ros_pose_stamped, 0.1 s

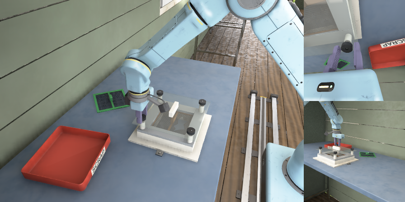R 595 28 99, 0 0 -100, -4 100 0, 35. Base. Camera 337 546 585, 31 -75 -58, -92 -38 0
pose: {position: {x: 0.5946, y: 0.0284, z: 0.0987}, orientation: {x: 0.018, y: -1.000, z: 0.000, w: 0.002}}
gripper: {position: 0.0352}
base: {forward: 0.0000, left: 0.0000, turn_left: 0.000}

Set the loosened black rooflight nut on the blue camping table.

pose: {position: {x: 0.6026, y: 0.0260, z: 0.0987}, orientation: {x: -0.235, y: -0.972, z: -0.001, w: 0.003}}
base: {forward: 0.0000, left: -0.0001, turn_left: 0.000}
